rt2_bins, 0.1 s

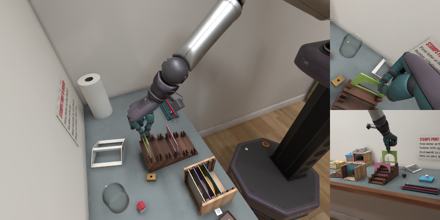R 770 10 175, 8 0 -100, 99 9 8, 0, tips 15 37 124, 17 49 125, 6 44 69, -9 40 61, -21 40 55. Base. Camera 752 406 628, -12 -72 -68, -97 23 -7

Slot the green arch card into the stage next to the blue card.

0 120 135 134 129 127 127 255 128 128 128 128 128 128 128 128 127 128 128 127 128 128 127 128 128 128
